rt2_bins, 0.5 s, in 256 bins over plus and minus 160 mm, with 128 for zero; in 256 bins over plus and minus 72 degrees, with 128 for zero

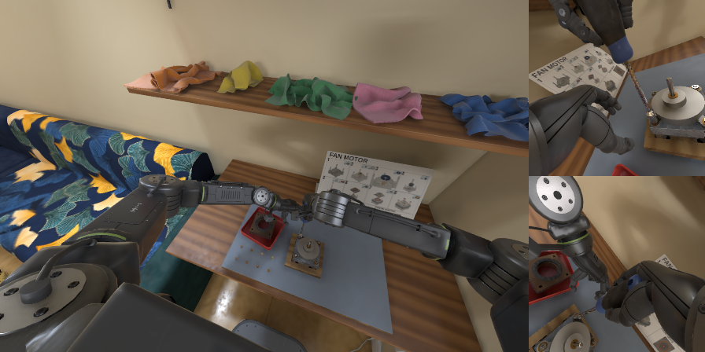R 483 0 244, 1 0 -100, 95 30 1, 21, tips 9 20 104, 19 53 105, 6 54 106, -8 36 47, -18 35 43. L 517 37 127, -8 -32 -94, -58 78 -22, 49, tips 13 -8 104, 20 -70 106, 5 -70 105, -8 -34 55, -18 -33 50. Base. Camera 131 27 753, 66 23 -71, 33 -94 0

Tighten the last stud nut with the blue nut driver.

0 128 129 128 128 128 130 236 130 128 128 128 129 128 128 127 127 128 128 128 128 128 128 128 128 128 128 128 128 98 128 128 128 128 128 128 128 128 128 128 128 128 128 128 128 128 128 128
